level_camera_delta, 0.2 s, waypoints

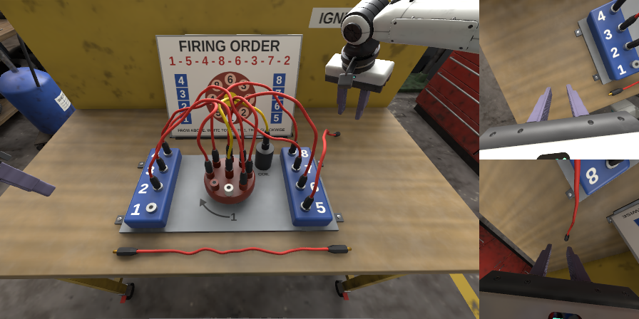R 323 349 476, 36 91 18, -71 14 69, 38. L -446 370 230, 4 98 17, 97 0 -25, 39. Base. Head 0 50. Camera 491, 0 77 64, 100 0 0

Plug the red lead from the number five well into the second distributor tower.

R501531521505493489500 L500500500500499500500 E498497
